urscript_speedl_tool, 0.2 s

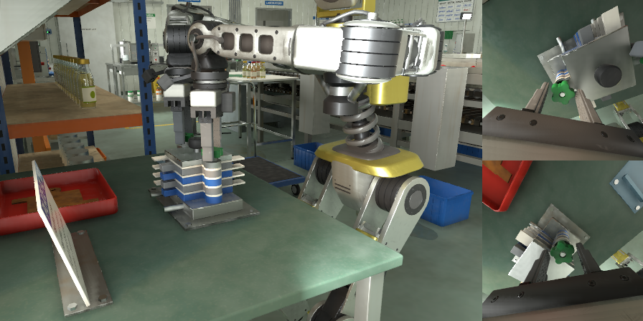R -131 194 899, 0 100 0, 17 0 98, 52. L -59 195 762, 0 100 0, 18 0 98, 52. Base. Camera 328, 0 27 96, 100 1 0

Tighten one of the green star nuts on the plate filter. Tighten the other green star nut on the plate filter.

speedl(in_tool([-0.001, -0.001, 0.000, 0.00, 0.00, -2.08]), a=5) # right
rq_move(135) # right
speedl(in_tool([0.000, 0.000, 0.000, 0.00, -0.01, -2.08]), a=5) # left
rq_move(135) # left
set_base([0.000, 0.000, 0.00])
